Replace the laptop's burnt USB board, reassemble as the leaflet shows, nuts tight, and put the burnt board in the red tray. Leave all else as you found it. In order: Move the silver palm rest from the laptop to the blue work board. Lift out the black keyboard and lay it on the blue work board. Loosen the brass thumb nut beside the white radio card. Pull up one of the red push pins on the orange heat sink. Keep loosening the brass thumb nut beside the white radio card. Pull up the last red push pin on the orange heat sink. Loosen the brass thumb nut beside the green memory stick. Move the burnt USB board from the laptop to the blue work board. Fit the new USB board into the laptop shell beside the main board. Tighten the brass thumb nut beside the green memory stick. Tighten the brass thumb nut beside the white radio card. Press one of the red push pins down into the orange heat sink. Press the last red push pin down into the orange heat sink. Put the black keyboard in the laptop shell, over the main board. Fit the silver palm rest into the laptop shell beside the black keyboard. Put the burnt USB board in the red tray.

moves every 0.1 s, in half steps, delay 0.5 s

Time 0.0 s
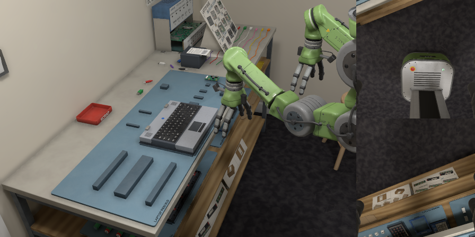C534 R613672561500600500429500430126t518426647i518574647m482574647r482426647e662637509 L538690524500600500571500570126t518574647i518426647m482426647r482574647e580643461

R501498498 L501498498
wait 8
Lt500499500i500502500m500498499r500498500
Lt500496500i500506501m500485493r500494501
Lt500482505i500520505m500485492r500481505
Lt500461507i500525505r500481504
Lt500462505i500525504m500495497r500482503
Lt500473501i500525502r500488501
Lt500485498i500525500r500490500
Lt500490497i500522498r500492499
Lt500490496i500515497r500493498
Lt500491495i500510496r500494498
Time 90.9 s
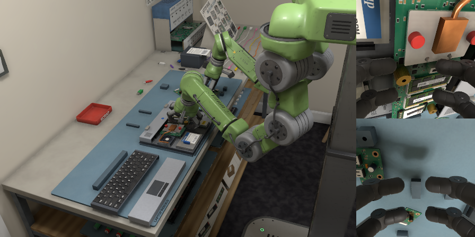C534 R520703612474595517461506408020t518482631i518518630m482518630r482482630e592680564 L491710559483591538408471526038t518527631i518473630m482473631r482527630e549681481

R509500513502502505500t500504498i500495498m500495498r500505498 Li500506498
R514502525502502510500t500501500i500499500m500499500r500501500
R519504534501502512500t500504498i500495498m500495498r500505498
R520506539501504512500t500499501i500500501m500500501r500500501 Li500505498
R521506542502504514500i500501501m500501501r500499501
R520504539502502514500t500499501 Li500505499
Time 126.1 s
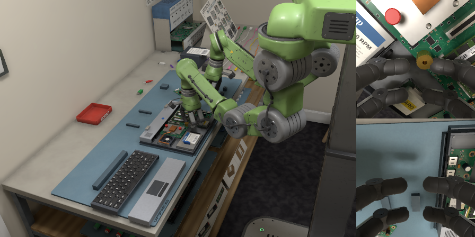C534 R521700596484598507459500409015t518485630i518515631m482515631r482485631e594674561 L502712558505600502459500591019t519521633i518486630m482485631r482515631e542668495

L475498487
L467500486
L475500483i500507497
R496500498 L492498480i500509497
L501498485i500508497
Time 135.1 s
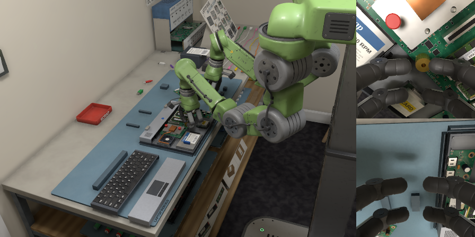C534 R521700595484598507459500409015t518485630i518515631m482515631r482485631e593674561 L500711557505600503459500591018t519521632i518487630m482485631r482515631e542668495

L481498493
L473500486t500501501
L465500485i500503499
L469502478
L489502477i500509497
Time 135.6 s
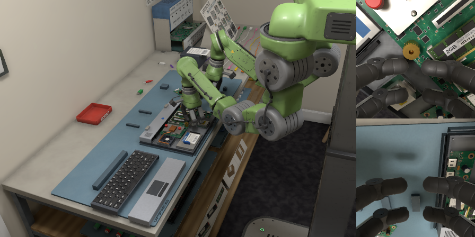C534 R522699595484598507459500409015t518485630i518515631m482515631r482485631e593674561 L501712562505600502459501591013t518513630i518485631m482485631r482515631e540667499

L506500479i500507497
L514498478
L521498486
L526498497i500499501
L531500500i500497501
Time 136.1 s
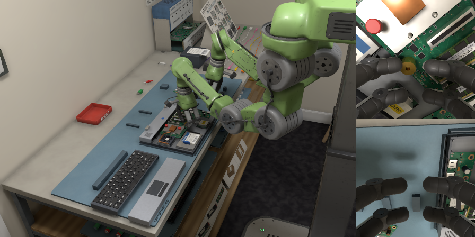C534 R522699595484598507459500409015t518485630i518515631m482515631r482485631e593674561 L496712560505600502458500591019t518516631i518481632m482485631r482515631e538666498

L531502500t501495498
L521502508t501493497i500498501
L506502519t501493497
L493500523t500495497
L483498521t499500500
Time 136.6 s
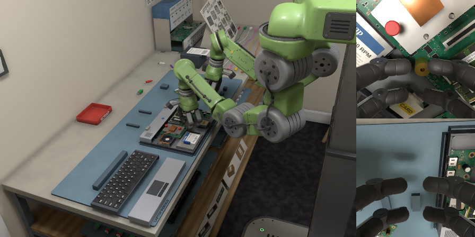C534 R522700595484598507459500409015t518485630i518515631m482515631r482485631e593674561 L499712557505600502458500591016t518520633i518488629m482485631r482515631e541667495

L481500506t499502501
L483498494
L486500488
hold
hold
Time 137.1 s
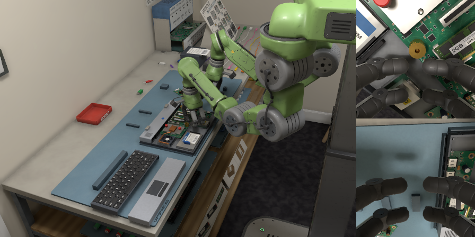C534 R522699595484598507459500409015t518485630i518515631m482515631r482485631e594674561 L502712561505600502459500591013t519513630i518485630m482485631r482515631e541667498

Li500505498
Li500507498
L496500500i500508497
L487500498i500509497
L478500495i500510497
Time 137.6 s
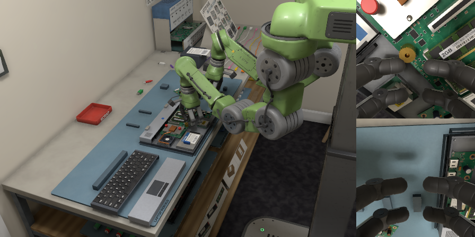C534 R522699596483598507459500409015t518485630i518515631m482515631r482485631e593674561 L500712562505600502458500591018t518515630i518481632m482485631r482515631e539667499

L481498488i500511496
L496498482i500512496
L507498477i500510496
L514498478i500507497
L520498488i500503498
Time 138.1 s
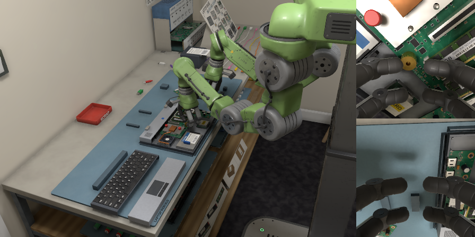C534 R522699595484598507459500409015t518485630i518515631m482515631r482485631e593674561 L498712561505600502458500591020t518515631i518479632m482485631r482515631e539666499

L528500498i500497501
L533502501i500494502
L532502498t501495498i500494503
L520502505t501494498
L504502518t501493497i500498501
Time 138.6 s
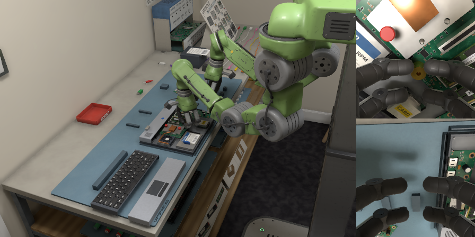C534 R522700596484598507459500409015t518485630i518515631m482515631r482485631e593674561 L497712557505600502458500591010t518516631i518491628m482485631r482515631e540667496

L492500525
L482498522t499500500i500499500
L481500506t499502501
L484498492
hold
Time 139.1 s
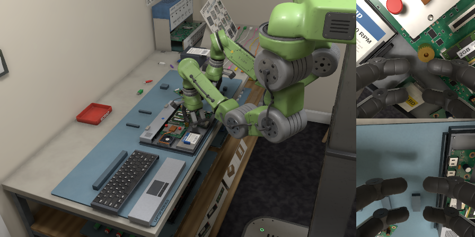C534 R522700595484598507459500409015t518485630i518515631m482515631r482485631e594674561 L503712558505600502459500591015t519517631i518486630m482485631r482515631e542668495

hold
L487500491i500503499
Li500504498
Li500506498
L490500497i500507497
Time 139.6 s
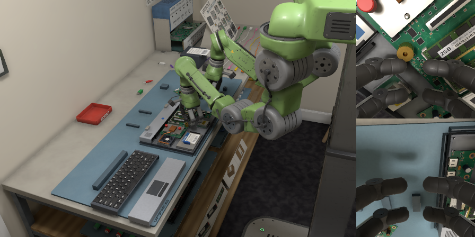C534 R522700596484598507459500409015t518485630i518515631m482515631r482485631e593674561 L501712562506600502458501591016t518515630i518483631m482485631r482515631e539667499

L481500497i500508497
L474500494i500509497
L482500487i500511496
L497500480i500512496
L509498478
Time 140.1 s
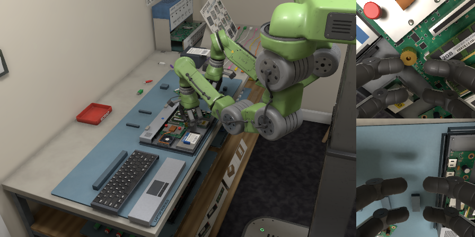C534 R522699595484598507459500409015t518485630i518515631m482515631r482485631e593674561 L499712561505600502458500591019t518515631i518480632m482485631r482515631e539667499

L514498478i500506497
L520498488
L525500499i500497501
L533500501i500494503
L538502501t500496498
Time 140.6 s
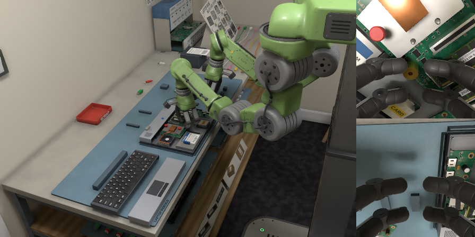C534 R521700595484598507459500409015t518485630i518515631m482515631r482485631e593674561 L496712559506600502458500591014t518515631i518485630m482485631r482515631e538667498

L527504509t500494498
L511504519t500493498
L492500525i500499500
L480498521t501500500
L479500505t500502500
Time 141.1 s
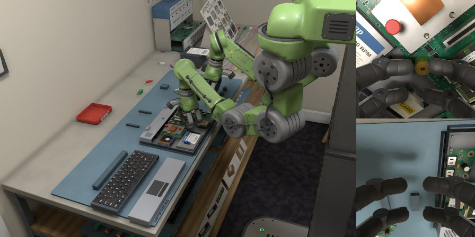C534 R521700595484598507459500409015t518485630i518515631m482515631r482485631e593674561 L500711557505600503458499591016t518520632i518488629m482485631r482515631e541668495

L483498494
L488500489
hold
Li500502499
Li500502499
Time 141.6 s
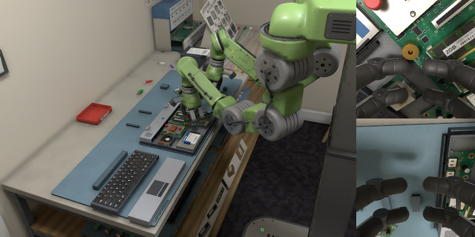C534 R522700595484598507459500409015t518485630i518515631m482515631r482485631e593674561 L501712562505600502459501591013t518514630i518484631m482485631r482515631e540667499

L486500493
L474500489i500503499
L464500486
L464500477
L469498469
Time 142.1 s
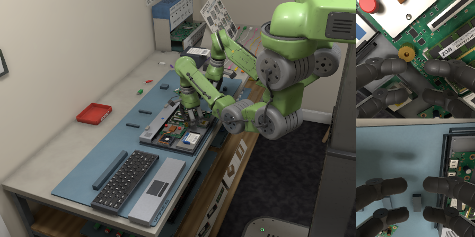C534 R522699596483598507459500409015t518485630i518515631m482515631r482485631e593674561 L500712562506600502458500591016t518516630i518483631m482485631r482515631e539667499

L470486471i500504498
L483474485i500505498
R495500497499500497500e496488503 L492470494500506500500i500501500e496490503
R496500498497500496500 L496470498499510502500i500499501
R489500495497500496500 L495478497499520502500i500498501
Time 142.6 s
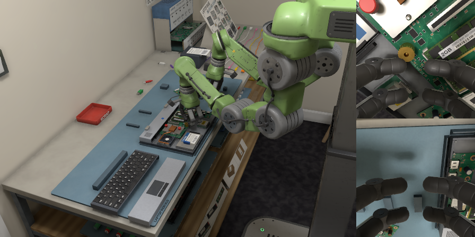C534 R523699596483598507459499409015t518485630i518515631m482515631r482485631e594674561 L500712562506600502458501591017t518516630i518483631m482485631r482515631e539667499

R479502492496500494500 L488490494499530502500
R469502486497500492500 L479496489499534502500
R463502484496500489500 L473496486499534502500i500499500
R462502483496500489500 L473494486501534503500
R462504483494498490500 L475494487501536503500
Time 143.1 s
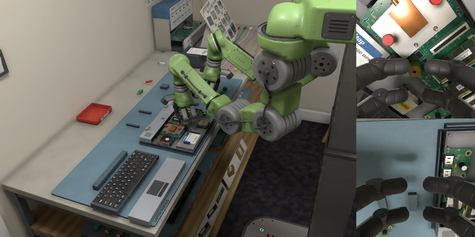C534 R520700594486599506460500409015t518485630i518515631m482515631r482485631e592672561 L494706557505600502461500592013t518516630i518486630m482485631r482515631e537664498

R462502483494500490500 L479494487501536503500
R463502484496500489500 L479492489501534503500
R465502485496500491500 L477494488501534503500
R467502486496500491500 L475494487501534503500
R474502489496500494500 L477494488501532503500
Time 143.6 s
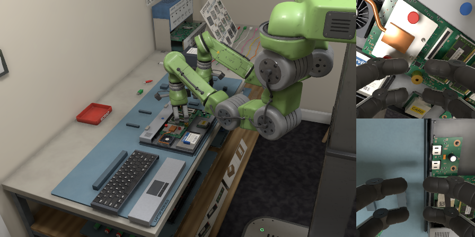C534 R512701592494600503459500409015t518485630i518515631m482515631r482485631e582668565 L489704555504600500491500600015t518516630i518485631m482485631r482515631e535661498

R480502490497500496500 L482494491499528502500
R487500491497500496500 L488496494499520502500
R492498494 L494496495499512502500
R497498496 L497498496
R501498498500500500500 L499498497502502501500
